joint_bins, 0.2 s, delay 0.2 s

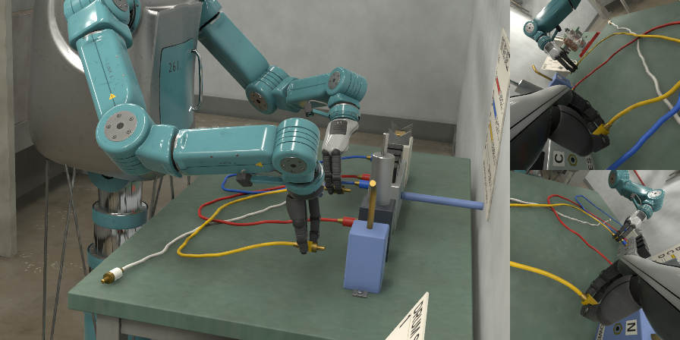R joints 39 41 -15 71 82 -94 -89, 490 -351 59, 12 3 -99, -1 100 3, 13, tips 14 31 125, 21 58 125, 4 60 125. L joints 47 9 -44 83 58 -75 -47, 486 -19 59, 13 -4 -99, -1 100 -4, 13, tips 15 -30 124, 21 -59 126, 4 -59 125. Torso joints 358. Base. Camera 703 -1625 567, -23 93 -29, 97 25 6

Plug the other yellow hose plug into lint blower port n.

137 123 125 116 124 129 126 1 128 128 128 128 128 128 128 128 128 136 123 130 111 133 128 119 0 128 128 128 128 128 128 128 128 128 128 128 128 128
